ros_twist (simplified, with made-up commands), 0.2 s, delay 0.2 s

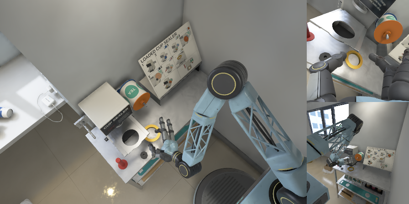R 655 214 157, 88 6 -46, 30 -83 47, 65, tips 0 -45 176, 30 125 156, 0 43 178, -30 124 157. Base. Camera 361 377 1281, 38 -25 -89, -65 -75 -7

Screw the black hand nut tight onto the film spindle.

twist: {linear: {x: -0.025, y: 0.092, z: -0.058}, angular: {x: 0.41, y: 0.32, z: -0.51}}
gripper: {position: 0.065}
thumb: {thumb_x: 0.000, thumb_y: 0.000, thumb_z: 0.000}
index: {index_x: 0.000, index_y: 0.000, index_z: 0.000}
middle: {middle_x: 0.000, middle_y: 0.000, middle_z: 0.000}
ring: {ring_x: 0.000, ring_y: 0.000, ring_z: 0.000}
cmd_vel: {linear: {x: 0.000, y: 0.000}, angular: {z: 0.00}}
